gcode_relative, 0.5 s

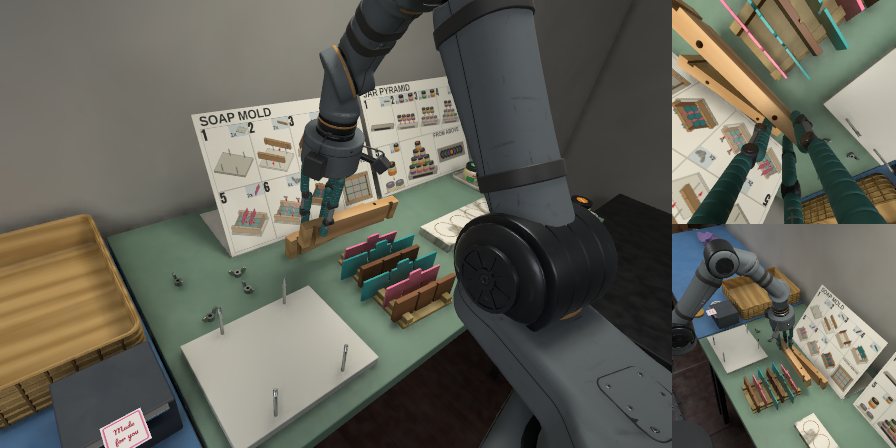R 579 -197 117, 15 -2 -99, -96 21 -16, 33. Base. Camera 163 255 539, 52 -64 -57, -74 -67 8

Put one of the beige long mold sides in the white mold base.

G91 G1 X-0.1 Y-0.3 Z12.5 A1.5 B7.3 C0.3 S23.5
